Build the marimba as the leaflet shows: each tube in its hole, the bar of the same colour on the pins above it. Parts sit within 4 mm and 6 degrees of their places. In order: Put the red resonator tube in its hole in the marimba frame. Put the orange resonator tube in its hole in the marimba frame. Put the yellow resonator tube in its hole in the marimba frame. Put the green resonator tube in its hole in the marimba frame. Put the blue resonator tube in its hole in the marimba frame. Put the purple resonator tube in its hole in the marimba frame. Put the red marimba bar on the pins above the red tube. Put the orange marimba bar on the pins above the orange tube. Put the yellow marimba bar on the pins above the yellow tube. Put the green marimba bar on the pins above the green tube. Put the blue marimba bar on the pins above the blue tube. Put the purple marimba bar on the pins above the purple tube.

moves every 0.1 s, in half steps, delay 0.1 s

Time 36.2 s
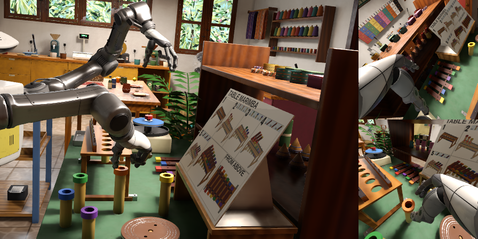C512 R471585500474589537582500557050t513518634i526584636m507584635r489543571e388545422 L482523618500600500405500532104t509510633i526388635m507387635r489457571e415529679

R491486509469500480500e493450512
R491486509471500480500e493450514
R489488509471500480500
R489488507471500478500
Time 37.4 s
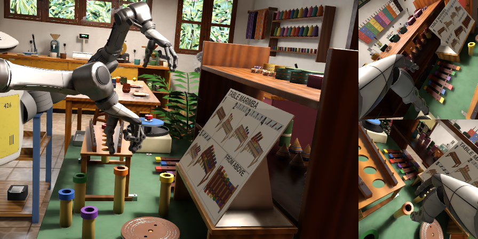C512 R467577506500600500583500556050t513518634i526584636m507584635r489543571e384524428 L482523618500600500405500532104t509510633i526388635m507387635r489457571e415529679

R496506500500528498500
R498506500500534500500
R498508500500536500500e507488513
R498508500500536500500
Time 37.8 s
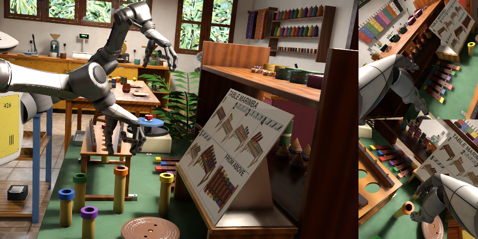C512 R467578506500600500593500538050t513518634i526584636m507584635r489543571e384523429 L482523618500600500405500532104t509510633i526388635m507387635r489457571e415529679

R496508498500536500500
R496508500500536500500
R498508500498536498500
R498508500498532498500
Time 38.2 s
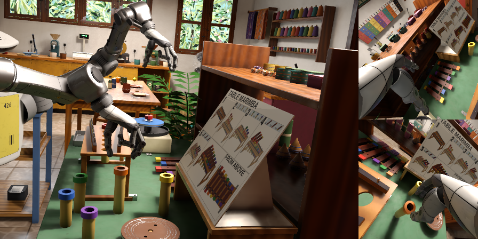C512 R467581506500600500599500511050t513518634i526584636m507584635r489543571e386521431 L482523618500600500405500532104t509510633i526388635m507387635r489457571e415529679

R496508500500528500500
R496516500500516500500
R498524498
R498522498e508506505
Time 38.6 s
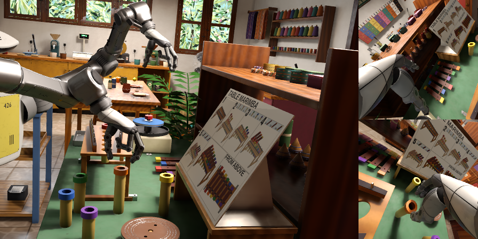C512 R467584506500600500600500494050t513518634i526584636m507584635r489543571e389521434 L482523618500600500405500532104t509510633i526388635m507387635r489457571e415529679

R498512500500500500500e506502504
R496502500
hold
hold
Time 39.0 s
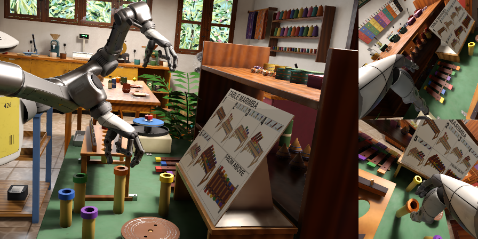C512 R467586506500600500600500494050t513518634i526584636m507584635r489543571e389522434 L482523618500600500405500532104t509510633i526388635m507387635r489457571e415529679

hold
R496516500500502500500t501503500i500496500m499497500
R496532500t501505500i500495500m499495500
R498528498502500500500i500495500
R498516498502500500500t501504500i500495500m500495500
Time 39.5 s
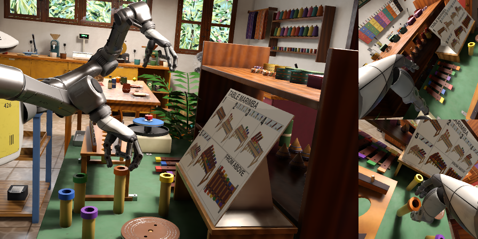C512 R467590506500600500600500493045t514520634i526581636m507582635r489543571e390524434 L482523618500600500405500532104t509510633i526388635m507387635r489457571e415529679

R496506498t501504500i500495500m500495500
Ri500495500m500495500
Rt500499500i500499500m500495500
Rt500503499i500498499m500499499
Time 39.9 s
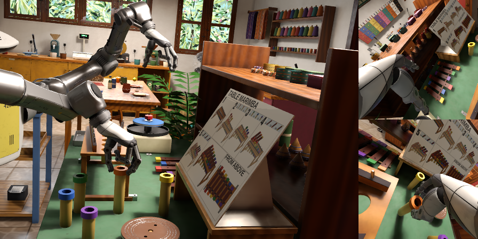C512 R467592506500600500600500493037t514523634i526576636m506576635r489543571e391525434 L482523618500600500405500532104t509510633i526388635m507387635r489457571e415529679

Rt501510498i499495499m500497499r500500498
Rt501517497i499493498m500495498r500500497
Rt501513498i499494499m500496499
Rt501512498i499493499m500494499r500500497
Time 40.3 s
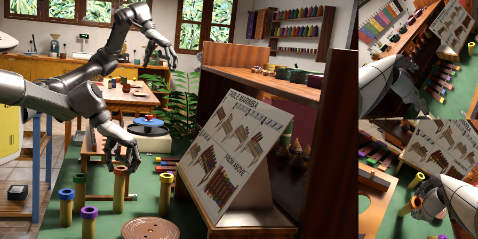C512 R467592506500600500600500493035t514525634i526575635m506575635r489543569e391525434 L482523618500600500405500532104t509510633i526388635m507387635r489457571e415529679

R498494500t501512498m500494498r500500497
R498486500t501512498r500500497
R498470498t501513497i499492498r500501497
R496454500t501514497r500501497
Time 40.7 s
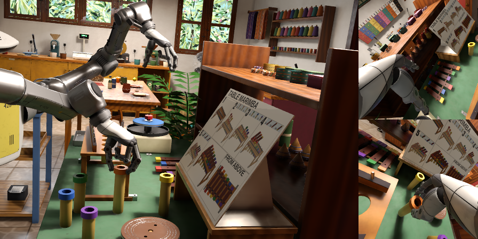C512 R467591506500600500600500493034t514525634i526575636m506575635r489543566e391525434 L482523618500600500405500532104t509510633i526388635m507387635r489457571e415529679

R490434505500492500500t501514497m500494498r500501497
R481418511500484500500t501514497r500501497e474456506
R475408514500482500500t501515497
R471404520500482500500t501516497i499492498m500493498r500501498
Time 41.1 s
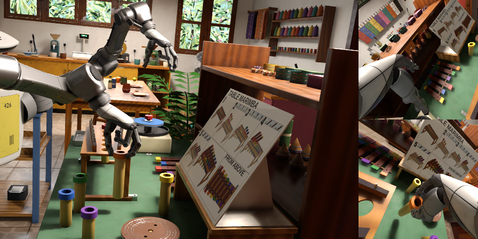C512 R465578507500600500600500499034t514525634i526574635m507575635r489545562e386517434 L482523618500600500405500532104t509510633i526388635m507387635r489457571e415529679

R469402520500480500500t501517496r500502499
R468402522500480500500t501517496i499491498
R468406528500478502500t501517496e479462517
R467410536500478502500t501516496e484464521
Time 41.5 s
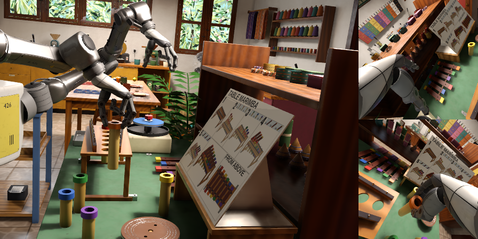C512 R459557512500600500599500514034t514525634i526574635m507575635r489547560e379509435 L482523618500600500405500532104t509510633i526388635m507387635r489457571e415529679

R468424556500476500500t501516496e500470528
R469442574500476500500t501516496e513476537
R474466586500476500500t501516496e525480546
R477486595500478500500t501516497
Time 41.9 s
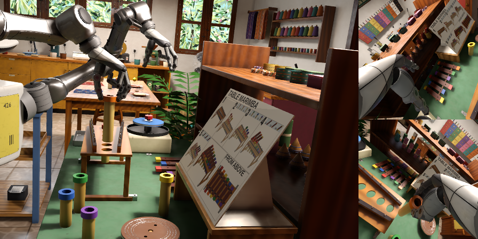C512 R452540524500600500595500531034t514525634i526574635m507575635r489547560e378501442 L482523618500600500405500532104t509510633i526388635m507387635r489457571e415529679

R479498599502480500500t501516497
R479504599502480500500t501516497
R479506597502480500500t501517496e536494561
R479506599502480500500t501517496
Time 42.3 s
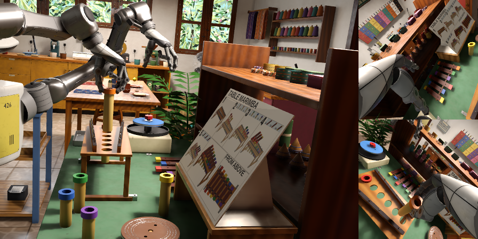C512 R448539546499600499589501546034t514525634i526574635m507575635r489547560e386499454 L482523618500600500405500532104t509510633i526388635m507387635r489457571e415529679

R479506599500480498500t501517496
R479506599502480498500t501516496
R477506599502480500500t501516496e531502570
R477508595502480500500t501516496e527502572
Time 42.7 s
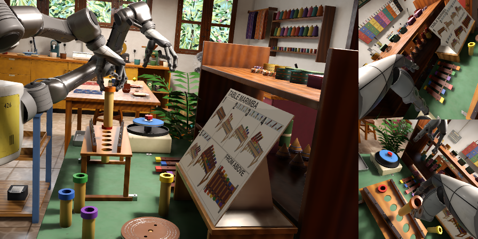C512 R444541568500600499580501560034t514525634i526574635m507575635r489547560e393498469 L482523618500600500405500532104t509510633i526388635m507387635r489457571e415529679

R480520583502480500500t501516496
R486530563502482498500t501516496
R492534531502490498500t501516496
R495530508t501516496
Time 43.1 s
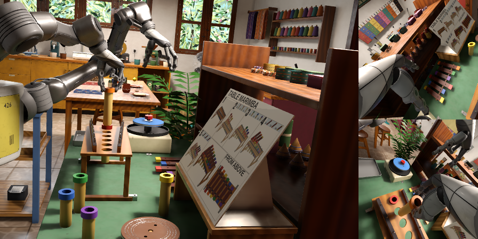C512 R440546587499600499571501571034t514525634i526574635m507575635r489547560e399499482 L482523618500600500405500532104t509510633i526388635m507387635r489457571e415529679

R496520498t501516496
R496510498t501516496
Rt501516497
Rt501516497
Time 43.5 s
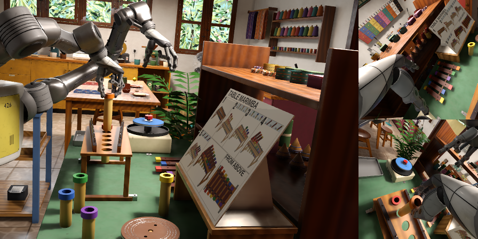C512 R439551588500600500570500572034t514525634i526574635m507575635r489547560e401501482 L482523618500600500405500532104t509510633i526388635m507387635r489457571e415529679

Rt501516497
Rt501517496
Rt501517496
R496500496502498500500t501517496
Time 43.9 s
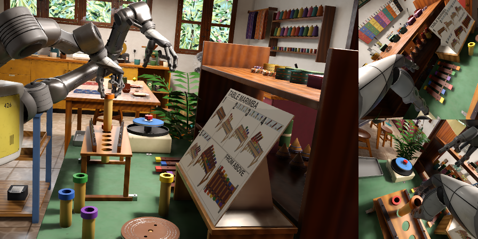C512 R439551588500600500570500572034t514525634i526574635m507575635r489547560e401501482 L482523618500600500405500532104t509510633i526388635m507387635r489457571e415529679

R496504496502498502500t501516496
R498508496t501516496
R498510498t501516496
R496510500t501516496
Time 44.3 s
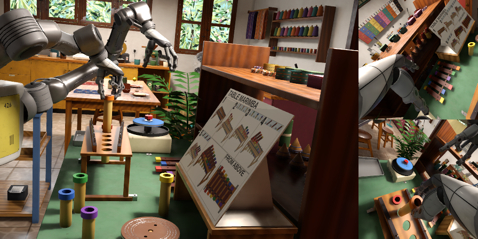C512 R440553588499600501569500572034t514525634i526574635m507575635r489547560e401502481 L482523618500600500405500532104t509510633i526388635m507387635r489457571e415529679

R496506500t501516496
R498502498t501516496
Rt501516496
Rt501516496
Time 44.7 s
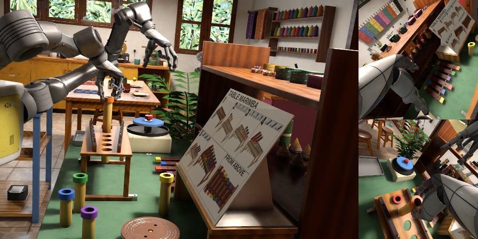C512 R439554588499600501569500572034t514525634i526574635m507575635r489547560e402503481 L482523618500600500405500532104t509510633i526388635m507387635r489457571e415529679

Rt501516496
R496502500t501516496
R496522500t501516496e504506500
R496546498t501516497e510514501
R498568498t501516497e520526499
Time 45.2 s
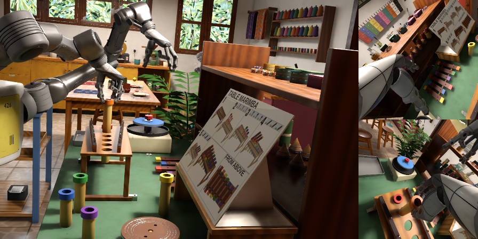C512 R439558588499600501569500572034t514525634i526574635m507575635r489547560e402503481 L482523618500600500405500532104t509510633i526388635m507387635r489457571e415529679

R498584500t501516497e526536500
R498586500t501517496e528540502
R496580500t501517496e528542502
R496560500t501517496e522534502
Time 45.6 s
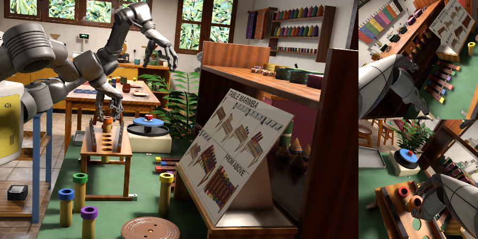C512 R440576588499600501569501572034t514525634i526574635m507575635r489547560e407510481 L482523618500600500405500532104t509510633i526388635m507387635r489457571e415529679

R496542500t501516496e516526503
R498520500t501516496e508516501
R498504498t501516496e504506500
Rt501517496
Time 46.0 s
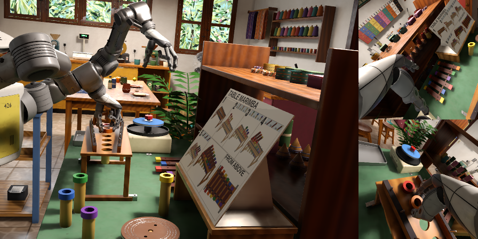C512 R439584588499600501569500572034t514525634i526574635m507575635r489547560e410515482 L482523618500600500405500532104t509510633i526388635m507387635r489457571e415529679

Rt501516496
Rt500512497i499493498m500494498
R496500500t500504499i500498499m500498499
R496502500t500499500i500501500m500501500
hold
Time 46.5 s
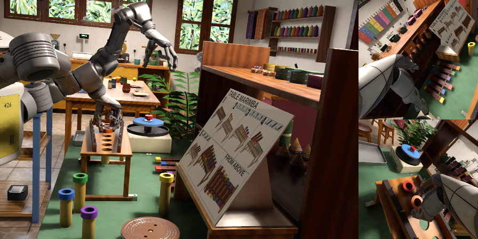C512 R439584588499600501569500572034t514524634i526574635m507575635r489547560e410515482 L482523618500600500405500532104t509510633i526388635m507387635r489457571e415529679

Ri500502500m500502500
R498496498t500500499i500502500
R498488500t500498500i500504500m500504500
R498466500t499494500i500508500m500507500r500498503
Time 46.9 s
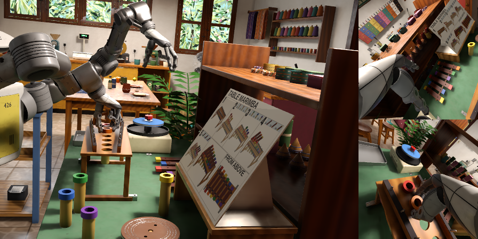C512 R439584588499600501569500572038t514523634i526576635m507577635r489547560e410515482 L482523618500600500405500532104t509510633i526388635m507387635r489457571e415529679

R500444494r500497507
R514442475500494498500t499497500
R531452454500486500500r500498507
R547464435500484500500r500499505
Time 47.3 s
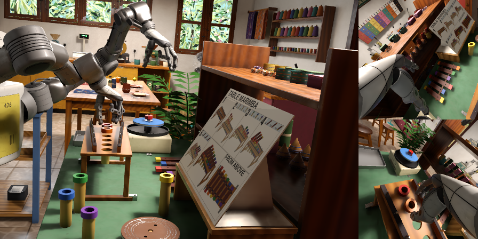C512 R441574586499600501568500574050t513518634i526584635m507584635r489544566e407511479 L482523618500600500405500532104t509510633i526388635m507387635r489457571e415529679

R555476424500484500500
R558484420500484500500e498530444
R558486420500484500500e500532450
R558490420500484500500e503538456
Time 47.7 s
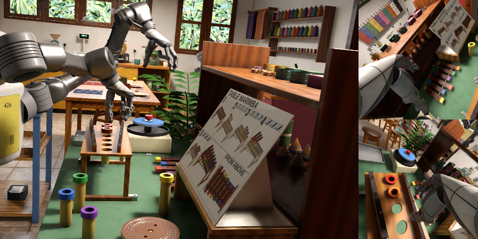C512 R453569570499600501558500582050t513518634i526584635m507584635r489543571e406516466 L482523618500600500405500532104t509510633i526388635m507387635r489457571e415529679

R558494420500484500500
R558496418498484500500
R558498420498484498500
R558502420500484498500
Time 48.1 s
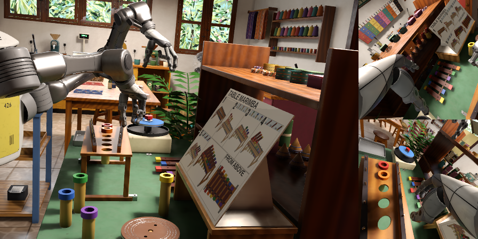C512 R467567553499600501547500588050t513518634i526584635m507584635r489543571e407525457 L482523618500600500405500532104t509510633i526388635m507387635r489457571e415529679

R558508420500484500500e511542489
R556514422498482500500e512536499
R556520422498482500500e516538505
R555526424498484498500e519540511
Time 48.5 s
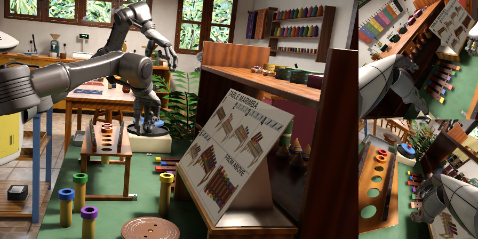C512 R480569535499600501535499594050t513518634i526584635m507584635r489543571e409534453 L482523618500600500405500532104t509510633i526388635m507387635r489457571e415529679

R555532426500484498500e523540520
R553536426500484500500
R551536429498484500500
R544544439498486498500
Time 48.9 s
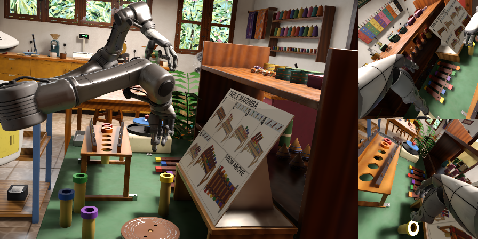C512 R493576519499600502523498597050t513518634i526584635m507584635r489543571e413542456 L482523618500600500405500532104t509510633i526388635m507387635r489457571e415529679

R531546454498486498500
R514544473
R502532494
R496518502
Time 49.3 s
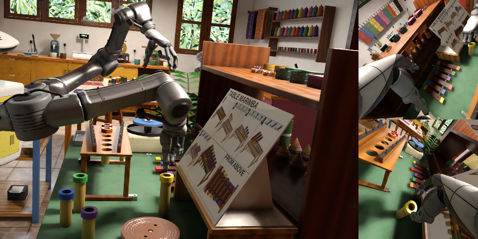C512 R501587508499600501514499599050t513518634i526584635m507584635r489543571e417549463 L482523618500600500405500532104t509510633i526388635m507387635r489457571e415529679

R496510500
hold
hold
hold
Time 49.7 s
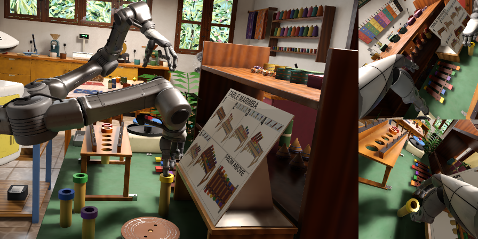C512 R501590508500600501514499599050t513518634i526584635m507584635r489543571e417551462 L482523618500600500405500532104t509510633i526388635m507387635r489457571e415529679

hold
R496514500498500498500t501503500i499497500m500497500
R496530500t501505500i499495500m500496500e504512500
R496526500m500496500
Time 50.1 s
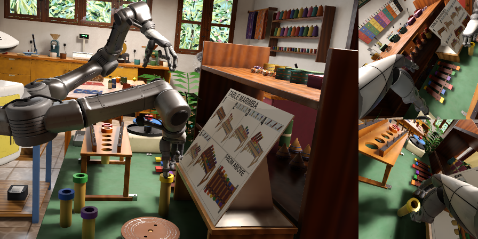C512 R501592508500600500514500599048t513519634i526583635m507582635r489543571e417551462 L482523618500600500405500532104t509510633i526388635m507387635r489457571e415529679

R496514500t501504500i500496500m500496500
R496506500t501503500i500496500m500496500
Rt501503500i500496500m500496500
Rt500503500i500496500m500496500
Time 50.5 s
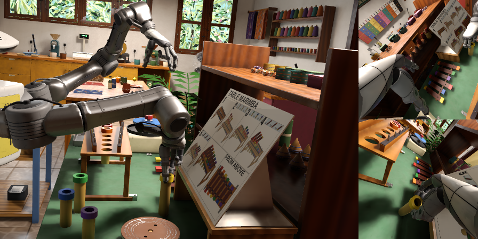C512 R501596509500600500514500599038t514523634i525577635m507577635r489543571e417553461 L482523618500600500405500532104t509510633i526388635m507387635r489457571e415529679

Rt500499500i500496500m500499500
Rt500504500i500499500m500499500
Rt501511498i500497499m500497499r500501498
Rt501517497i499495499m500494498r500500497
Rt501512498i499496499m500495499
